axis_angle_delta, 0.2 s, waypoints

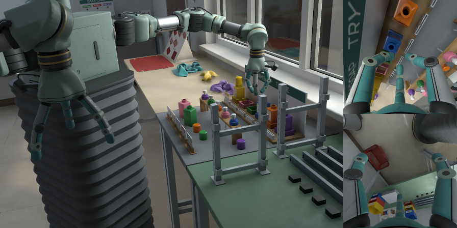R 436 -284 334, 0 0 -100, 0 100 0, 142, tips 0 -82 147, 71 41 147, -71 41 147. L 361 660 136, 0 -1 -100, 34 -94 1, 27, tips 0 22 147, 19 -10 147, -18 -10 147. Base. Camera 1024 -613 620, -63 68 -37, 76 65 -9

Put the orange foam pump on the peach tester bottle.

right position: 0.0 0.0 0.0; rotation: 0.91 0.41 0.02 0.1
left position: -2.2 -2.0 0.6; rotation: -0.01 0.01 1.00 32.0; gripper: 2.8; thumb: 0.0 0.0 0.0; index: 0.1 -0.1 0.0; middle: 0.0 0.0 0.0
base: 0.0 0.0 0.0
